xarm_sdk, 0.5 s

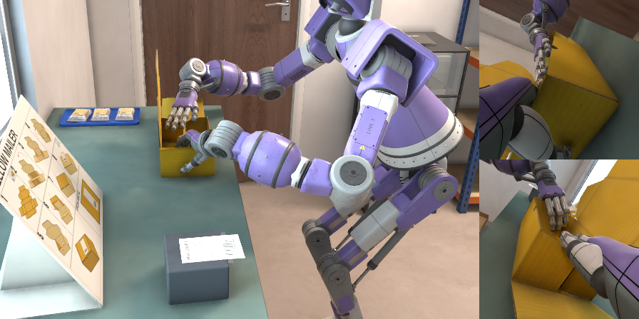R 541 -114 837, 3 36 -93, 34 88 34, 28, tips 50 105 75, 26 143 97, 4 153 102, -17 146 96. L 564 130 854, 54 -25 -80, 1 96 -30, 30, tips 15 -31 124, 21 -76 125, 4 -76 125, -13 -76 122. Base. Camera 613 1393 1480, -14 -89 -44, -99 14 2
right.set_servo_cartesian([540.9, -114.1, 836.8, 159.8, -5.3, 161.0])
right.set_gripper_position(251)
right.move_thumb(49.7, 104.9, 75.1)
right.move_index(26.4, 143.4, 97.0)
right.move_middle(4.4, 153.1, 102.1)
right.move_ring(-16.8, 146.1, 96.5)
left.set_servo_cartesian([564.5, 130.2, 854.4, -159.8, 31.0, -169.9])
left.set_gripper_position(266)
left.move_thumb(14.5, -31.3, 123.7)
left.move_index(21.0, -76.5, 125.3)
left.move_middle(4.3, -76.3, 125.0)
left.move_ring(-12.6, -76.0, 121.6)
base.move(0.0, 0.0, 0.0)

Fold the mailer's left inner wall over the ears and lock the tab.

right.set_servo_cartesian([540.5, -115.5, 820.9, 162.2, -6.6, 160.6])
right.set_gripper_position(265)
right.move_thumb(50.9, 103.0, 78.0)
right.move_index(26.6, 142.7, 97.4)
right.move_middle(4.3, 153.2, 102.0)
right.move_ring(-20.3, 138.9, 103.5)
left.set_servo_cartesian([566.4, 130.2, 853.6, -159.8, 31.0, -169.8])
left.set_gripper_position(244)
left.move_thumb(14.6, -33.3, 123.5)
left.move_index(20.0, -75.3, 124.4)
left.move_middle(4.3, -76.7, 124.9)
left.move_ring(-12.6, -71.6, 121.6)
base.move(0.0, 0.1, 0.0)
